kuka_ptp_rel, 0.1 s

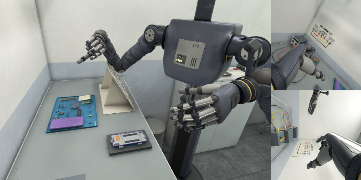R joints 4 45 20 134 -93 53 106, 482 -245 372, 90 16 -40, -1 93 36, 63, tips 15 -8 124, 15 96 125, 6 43 74, -10 40 67, -21 39 60. L joints 9 40 3 142 48 -61 89, 471 161 359, 35 -88 -32, -93 -37 -1, 96, tips 15 12 123, 21 -106 124, 4 -106 125, -13 -107 122, -28 -104 102. Torso joints 787. Base. Camera 805 311 555, -67 -60 -45, -69 73 5

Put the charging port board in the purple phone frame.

R: PTP_REL {A1 5.30, A2 3.98, A3 -2.91, A4 -6.82, A5 5.59, A6 4.73, A7 -1.69}
R: GRIP(47.4)
R: SET_thumb({thumb_x 0.2, thumb_y 4.5, thumb_z -0.9})
R: SET_index({index_x 0.0, index_y -3.4, index_z -5.9})
L: PTP_REL {A1 -0.34, A2 -0.08, A3 -0.01, A4 -0.14, A5 -0.08, A6 0.32, A7 -0.26}
SET_torso({t1 1.6})
